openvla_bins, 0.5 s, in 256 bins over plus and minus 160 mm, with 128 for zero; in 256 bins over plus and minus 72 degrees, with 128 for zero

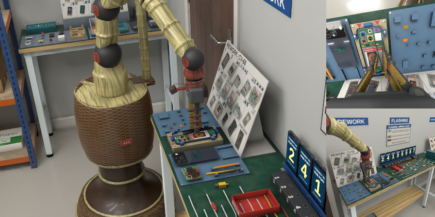R 127 69 1812, 7 88 48, -11 -47 88, 15. Base. Camera 1782, -7 -88 -48

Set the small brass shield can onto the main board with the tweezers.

126 121 123 129 136 129 22 128 128 128
